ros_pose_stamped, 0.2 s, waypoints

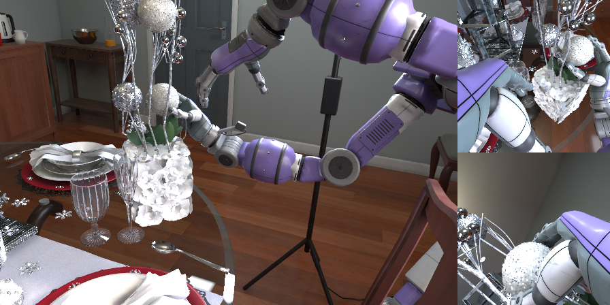R 664 -456 289, 84 28 47, 9 -92 38, 74, tips 19 5 124, 23 94 126, 5 94 126, -13 87 122. L 583 -236 362, -28 -35 -90, -91 39 13, 96, tips 15 12 123, 21 -106 124, 4 -106 125, -13 -107 122. Camera 893 416 541, -39 -83 -40, -91 41 4
right_pose: {position: {x: 0.6644, y: -0.4559, z: 0.2892}, orientation: {x: 0.477, y: 0.194, z: 0.856, w: 0.055}}
right_gripper: {position: 0.0742}
right_thumb: {thumb_x: 0.0187, thumb_y: 0.0050, thumb_z: 0.1245}
right_index: {index_x: 0.0227, index_y: 0.0941, index_z: 0.1262}
right_middle: {middle_x: 0.0051, middle_y: 0.0942, middle_z: 0.1258}
right_ring: {ring_x: -0.0127, ring_y: 0.0874, ring_z: 0.1217}
left_pose: {position: {x: 0.5831, y: -0.2362, z: 0.3616}, orientation: {x: 0.550, y: -0.803, z: 0.067, w: 0.219}}
left_gripper: {position: 0.0960}
left_thumb: {thumb_x: 0.0151, thumb_y: 0.0120, thumb_z: 0.1231}
left_index: {index_x: 0.0211, index_y: -0.1057, index_z: 0.1242}
left_middle: {middle_x: 0.0040, middle_y: -0.1062, middle_z: 0.1253}
left_ring: {ring_x: -0.0125, ring_y: -0.1069, ring_z: 0.1216}

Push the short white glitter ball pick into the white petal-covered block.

right_pose: {position: {x: 0.6660, y: -0.4567, z: 0.2878}, orientation: {x: 0.476, y: 0.194, z: 0.856, w: 0.056}}
right_gripper: {position: 0.0594}
right_thumb: {thumb_x: 0.0163, thumb_y: 0.0286, thumb_z: 0.1224}
right_index: {index_x: 0.0208, index_y: 0.0841, index_z: 0.1270}
right_middle: {middle_x: 0.0044, middle_y: 0.0794, middle_z: 0.1245}
right_ring: {ring_x: -0.0126, ring_y: 0.0845, ring_z: 0.1217}
left_pose: {position: {x: 0.5842, y: -0.2373, z: 0.3602}, orientation: {x: 0.551, y: -0.803, z: 0.066, w: 0.219}}
